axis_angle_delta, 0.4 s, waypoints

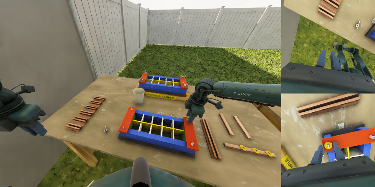R 447 -274 102, 0 0 -100, -97 24 0, 34. L 298 369 214, 0 0 -100, -1 -100 0, 17. Base. Head 0 38. Camera 116 0 533, 79 0 -62, 0 -100 0

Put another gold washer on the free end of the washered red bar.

right position: -2.6 -5.3 2.0; rotation: 0.05 0.31 -0.95 0.5; gripper: 3.8
left position: 0.0 0.0 0.0; rotation: 0.40 -0.81 -0.43 0.2
base: 0.0 0.0 0.0
